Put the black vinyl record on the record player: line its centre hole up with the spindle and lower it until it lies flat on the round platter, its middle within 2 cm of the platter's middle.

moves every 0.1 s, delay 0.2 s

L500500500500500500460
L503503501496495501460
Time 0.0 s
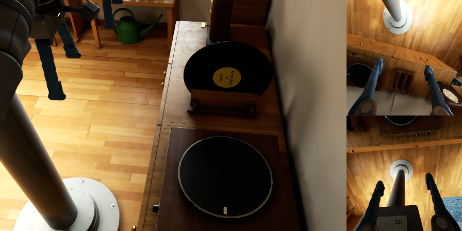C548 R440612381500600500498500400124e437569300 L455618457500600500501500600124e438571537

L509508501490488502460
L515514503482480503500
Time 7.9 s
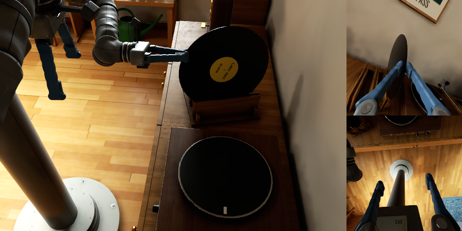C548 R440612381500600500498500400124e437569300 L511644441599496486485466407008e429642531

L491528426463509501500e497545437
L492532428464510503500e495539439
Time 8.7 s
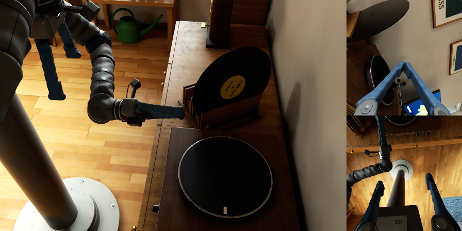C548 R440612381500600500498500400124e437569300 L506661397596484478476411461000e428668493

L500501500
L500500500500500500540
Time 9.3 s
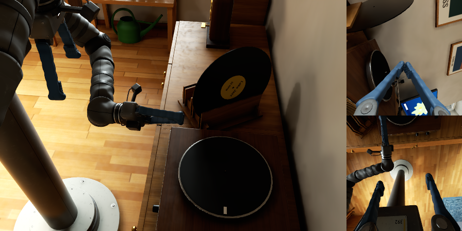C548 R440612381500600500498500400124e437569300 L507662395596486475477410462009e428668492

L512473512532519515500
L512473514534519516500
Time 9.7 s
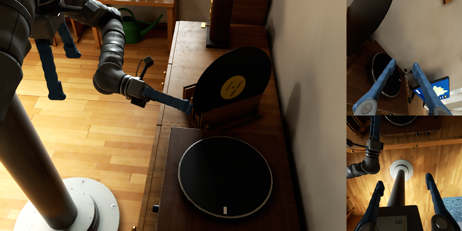C548 R440612381500600500498500400124e437569300 L511654399590510457480423440050e439652508

L514475519536514517500
L516474522536512517500
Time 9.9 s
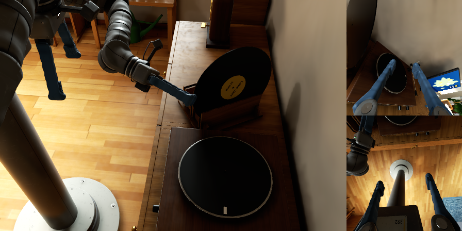C548 R440612381500600500498500400124e437569300 L513650402584526452479434427050e446639514

L519473526537509518500
L522471531536506520500
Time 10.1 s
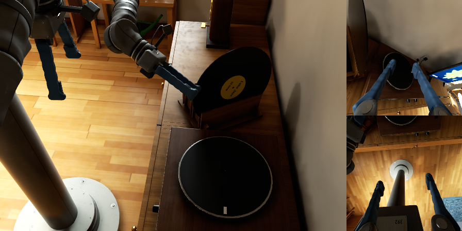C548 R440612381500600500498500400124e437569300 L515645405577543453479448417050e452624518

L527468537534500523500
L532466544529493526500
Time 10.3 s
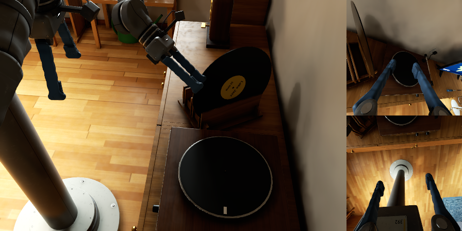C548 R440612381500600500498500400124e437569300 L519641409570559460478464409050e456609517

L535468547519485529500
L536473547507478530500
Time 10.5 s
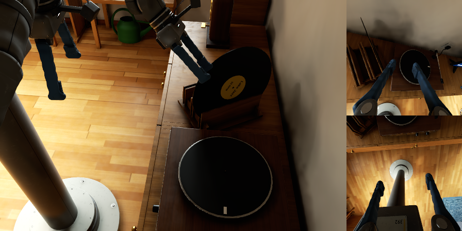C548 R440612381500600500498500400124e437569300 L524636416562574473482480404050e459596514

L534480543495474529500
L532487540486473527500
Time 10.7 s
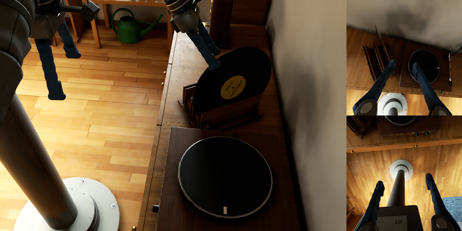C548 R440612381500600500498500400124e437569300 L530630424551585487493489401050e461585509

L528492534482476523500
L524496528481480519500
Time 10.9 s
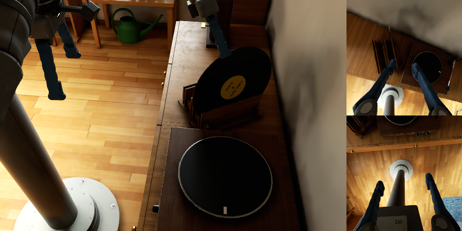C548 R440612381500600500498500400124e437569300 L536627431538592491510486402050e462580504

L517499518486486513500
L509500510
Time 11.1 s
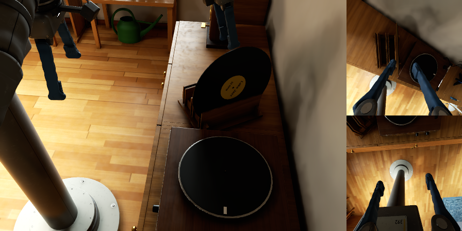C548 R440612381500600500498500400124e437569300 L540626437527595485526478406050e463579503

hold
hold
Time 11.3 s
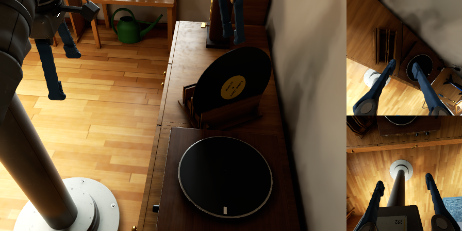C548 R440612381500600500498500400124e437569300 L543625440521595479535472411050e463580502

hold
L502511501505499502476
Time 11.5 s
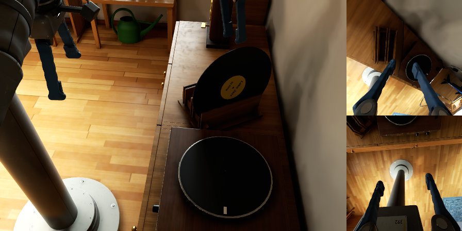C548 R440612381500600500498500400124e437569300 L543625440520595478537472411050e464581501

L503521501511499505500
L504530500515498507500
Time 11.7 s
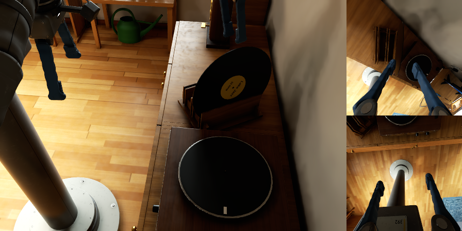C548 R440612381500600500498500400124e437569300 L543625440520595478537472411050e463581501

L504531500516498507500
L503527501512499504500
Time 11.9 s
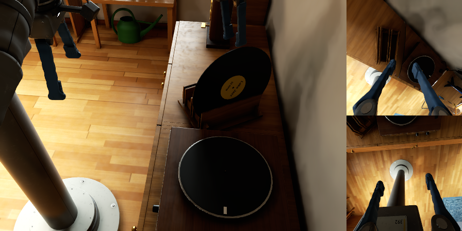C548 R440612381500600500498500400124e437569300 L544629440517597484538479410049e464581498

L502523501e504504484
L502516501
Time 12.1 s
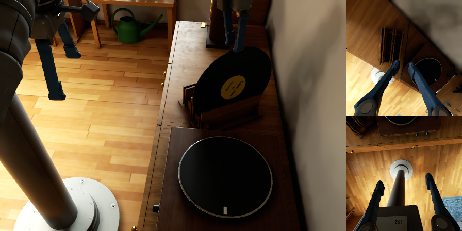C548 R440612381500600500498500400124e437569300 L545635440513599493540489409026e466581491

L501510501
hold
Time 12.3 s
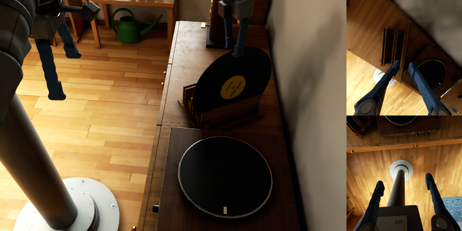C548 R440612381500600500498500400124e437569300 L545638440512599497540492409026e467582488

L500502500
hold
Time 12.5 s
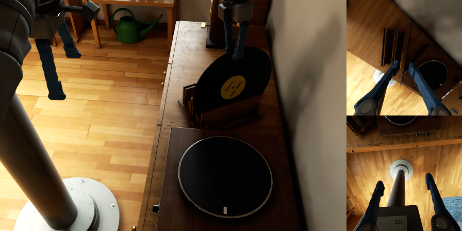C548 R440612381500600500498500400124e437569300 L545640440512599497540492409026e467583487

L500501500500500500474
hold
L500500500
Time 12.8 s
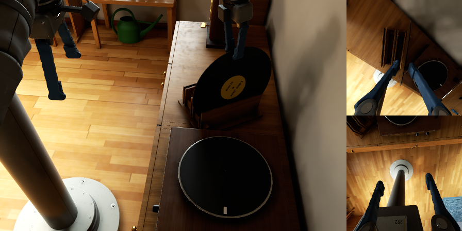C548 R440612381500600500498500400124e437569300 L545640440512599497540492409026e467583488

hold
hold
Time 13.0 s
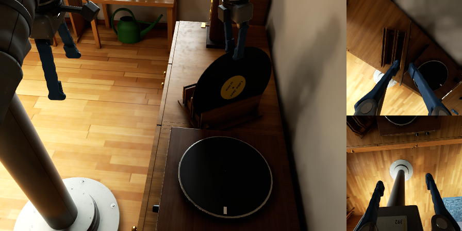C548 R440612381500600500498500400124e437569300 L545640440512599497540492409023e467583488

hold
hold
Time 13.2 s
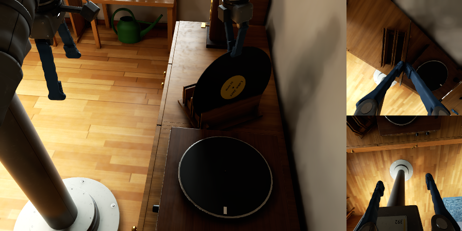C548 R440612381500600500498500400124e437569300 L545640440512599497540492409001e467583488

hold
L500493500
L500485501
L499473502
L499464502
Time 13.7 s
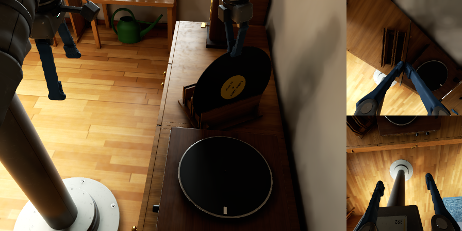C548 R440612381500600500498500400124e437569300 L545640440512599497540492409001e467583488

L499454503
L498449503
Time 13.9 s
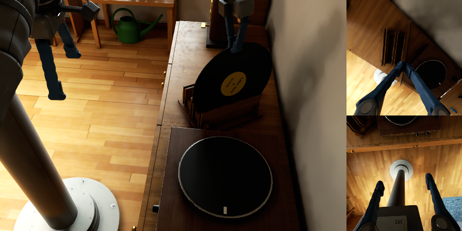C548 R440612381500600500498500400124e437569300 L545635441512599497540492409001e467581487

L498447503
L498450501500499500500
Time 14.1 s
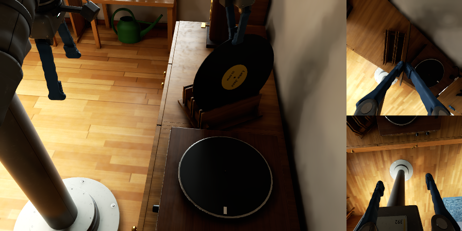C548 R440612381500600500498500400124e437569300 L545628441512599497540492409001e467578487

L497461489497495498500
L495473475493491495500e495484505
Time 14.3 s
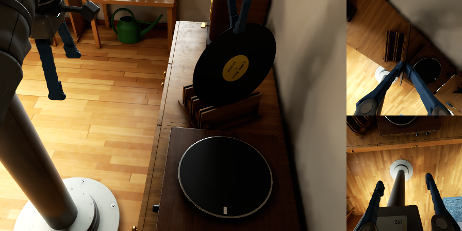C548 R440612381500600500498500400124e437569300 L545619442512599497540492409001e466574485

L492484460489487492500e495490514
L492490452486485490500e495493517
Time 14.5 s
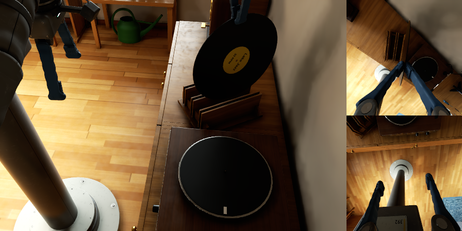C548 R440612381500600500498500400124e437569300 L544612440513599495543490410001e466570483

L491494446485484490500
L491497443484484490500
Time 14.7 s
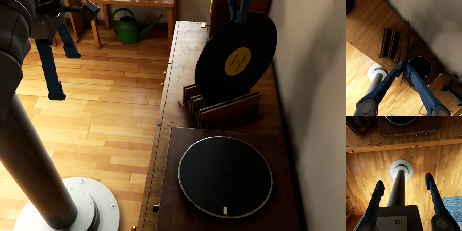C548 R440612381500600500498500400124e437569300 L543610433519598491549483414001e465568485

L490499440484484490500
L490502439484485489500
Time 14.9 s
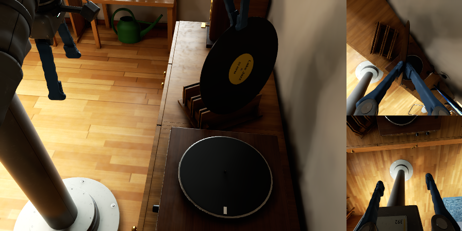C548 R440612381500600500498500400124e437569300 L542609425526595485555473421001e464567487

L489504438485486489500
L489506438485487489500e502500490
